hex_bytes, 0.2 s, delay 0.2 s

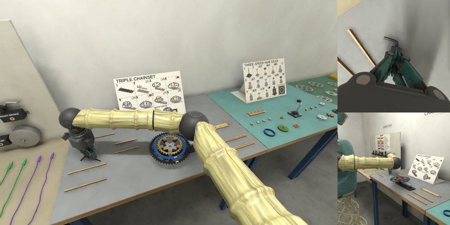R -384 594 458, 0 100 0, 36 0 93, 0. Base. Camera 1465, 0 59 81, 100 0 0

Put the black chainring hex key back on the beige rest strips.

7FC7FF802800800800DFE800800800
